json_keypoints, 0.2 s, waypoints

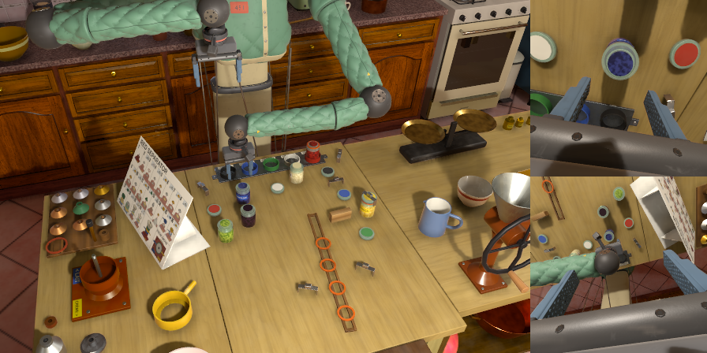R 613 -193 578, 0 0 -100, 0 -100 0, 110. L 508 -128 118, -1 1 -100, 7 -100 -1, 70. Base. Camera 1899 -335 1297, -74 16 -65, 22 98 0
{"right": {"points": [613.8, -193.0, 697.5, 613.5, -128.0, 577.5, 613.4, -258.0, 577.6]}, "left": {"points": [508.6, -128.5, 238.1, 510.9, -173.0, 117.9, 504.8, -82.8, 118.4]}, "base": [0.0, 0.0, 0.000]}

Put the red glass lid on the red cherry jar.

{"right": {"points": [613.1, -192.9, 697.6, 613.0, -128.1, 577.5, 613.0, -258.1, 577.7]}, "left": {"points": [535.6, -187.5, 236.2, 538.5, -232.5, 116.2, 532.5, -142.3, 116.3]}, "base": [0.2, 0.0, 0.000]}
